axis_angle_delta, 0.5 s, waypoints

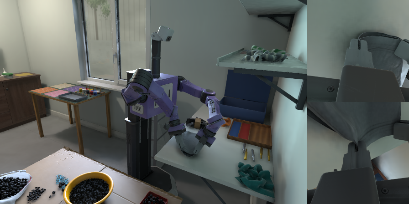R 385 -142 50, 46 -10 -88, 87 26 43, 4. L 477 -123 45, -32 -26 -91, -92 -13 36, 2. Base. Camera 887 -968 651, -62 71 -33, 75 67 2

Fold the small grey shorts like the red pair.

right position: 0.5 0.7 2.6; rotation: -0.99 0.10 0.09 5.8; gripper: 0.0
left position: 0.5 0.8 3.2; rotation: -0.98 -0.17 -0.06 7.2; gripper: 0.0
base: 0.0 0.0 0.0
